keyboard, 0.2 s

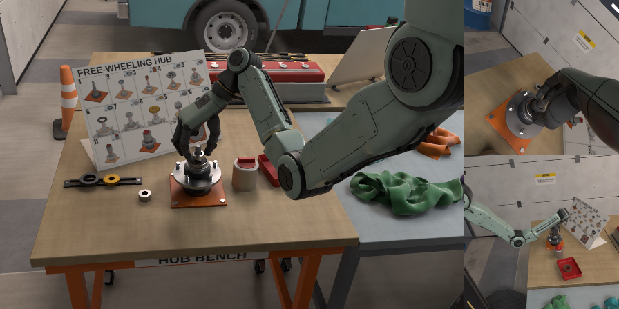R -48 644 958, -1 100 1, -92 0 -39, 34, tips 19 29 149, 31 82 150, 8 82 150, -13 49 79. Camera 774, 4 56 83, 100 -7 0

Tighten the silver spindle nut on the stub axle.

> x9 thumb 0 2 0 index 0 -3 0 middle 0 -3 0
